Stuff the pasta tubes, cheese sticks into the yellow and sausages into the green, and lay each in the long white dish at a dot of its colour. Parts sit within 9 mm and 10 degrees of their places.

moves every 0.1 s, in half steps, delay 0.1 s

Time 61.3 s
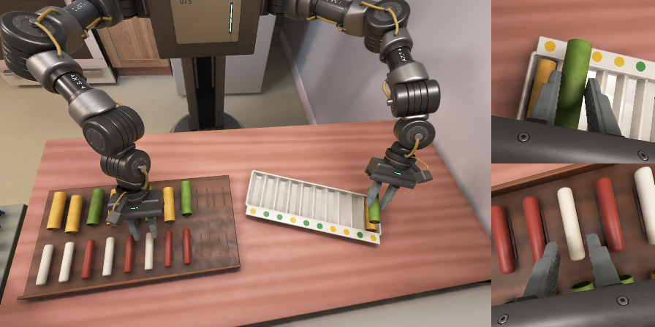C560 R455667288507587451401500486030e406589362 L607653309489582444402500520027e604589412

hold
L500500500
hold
R500504500 L500506500
R500512500 L500516503
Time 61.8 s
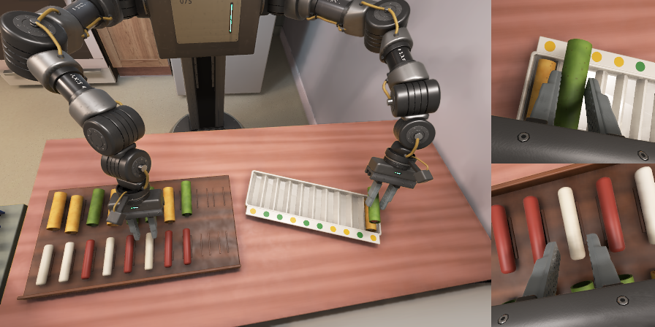C560 R455666288507587451401500486030e407589362 L607653309488582444402500520027e604589412

R500520500 L502536507
R500522500 L503560510
R500522500 L501576508
R500522500 L501578506
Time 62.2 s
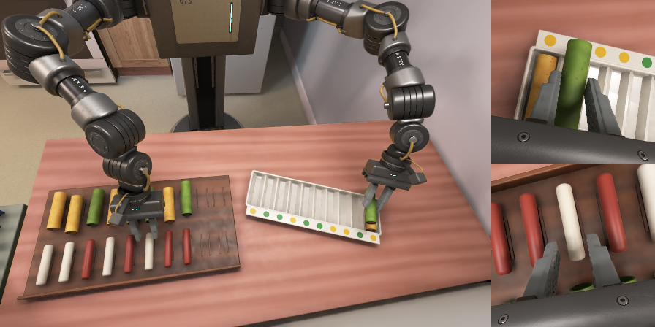C560 R455669288507587451401500486030e407591362 L607659310489582444402500520027e606592412

R499522502 L500564503
R499522502 L499548502
R499518502 L499528502
R500512500 L499516502
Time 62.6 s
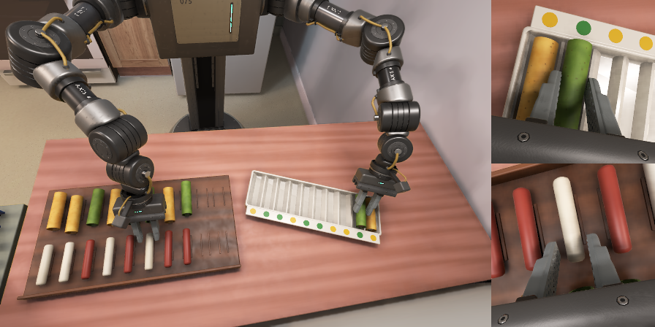C560 R455674288507587451401500486030e407593361 L607672311488582444402500520027e607599412

R500504500500500500484 L500506500500500500510
L500502500500500500505
hold
hold
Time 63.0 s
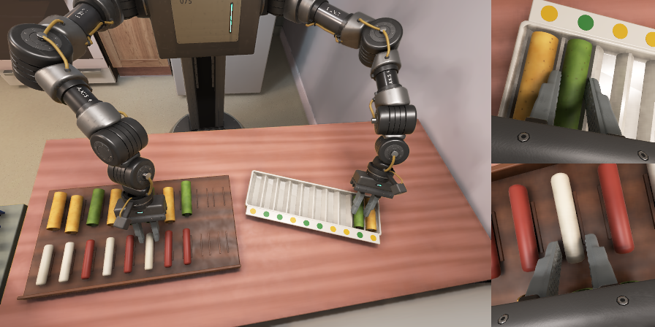C560 R455675288507587451401500486020e407594361 L607674311488582444402500520032e607601411

hold
hold
R500490500
R500474500
